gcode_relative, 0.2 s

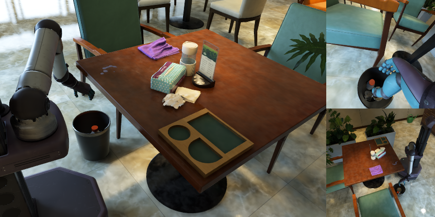R 332 547 458, -2 33 -94, 99 -15 -8, 57, tips 15 10 124, 21 82 125, 4 82 125, -12 83 122, -27 85 109. Base. Camera 86 -814 1402, 40 68 -61, 88 -46 7

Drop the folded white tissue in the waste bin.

G91 G1 X3.9 Y5.3 Z48.6 A-0.6 B0.6 C-2.0 S52.2
M100 (thumb) 0.0 -1.5 0.1
M100 (index) 1.0 0.5 -0.3
M100 (middle) 0.0 1.2 0.9
